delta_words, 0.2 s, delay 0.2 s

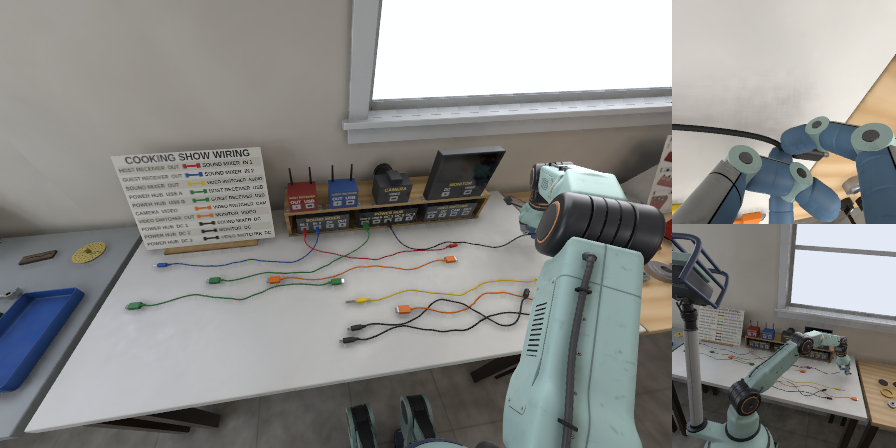R 657 562 504, 37 93 0, 93 -37 1, 14, tips 0 27 99, 8 2 132, -9 2 132. Base. Head -8 45. Camera 596, 0 71 71, 100 0 0

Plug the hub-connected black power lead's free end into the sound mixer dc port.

R left 88 up 34 near 8 tipnear 2 ccw 13 tipleft 3 close 14t500500500i491499495m509499495 B500500500 E500500
